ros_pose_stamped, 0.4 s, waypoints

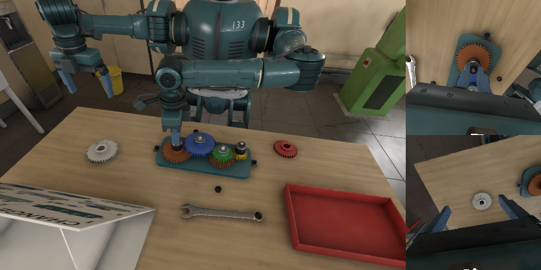R 366 -347 181, 0 0 -100, -1 100 0, 110. L 415 -80 80, 0 0 -100, -99 -13 0, 16. Base. Camera 822 56 502, -71 -10 -69, -16 99 3
right_pose: {position: {x: 0.3662, y: -0.3467, z: 0.1812}, orientation: {x: 0.004, y: -1.000, z: 0.002, w: 0.002}}
right_gripper: {position: 0.1100}
left_pose: {position: {x: 0.4147, y: -0.0800, z: 0.0804}, orientation: {x: 0.752, y: -0.659, z: -0.002, w: 0.001}}
left_gripper: {position: 0.0160}
base: {forward: 0.0000, left: 0.0000, turn_left: 0.000}

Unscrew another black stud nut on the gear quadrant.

right_pose: {position: {x: 0.3660, y: -0.3469, z: 0.1819}, orientation: {x: 0.004, y: -1.000, z: 0.002, w: 0.002}}
left_pose: {position: {x: 0.4141, y: -0.0807, z: 0.0803}, orientation: {x: 0.966, y: -0.259, z: -0.003, w: 0.001}}
left_gripper: {position: 0.0101}
base: {forward: -0.0002, left: 0.0001, turn_left: 0.000}
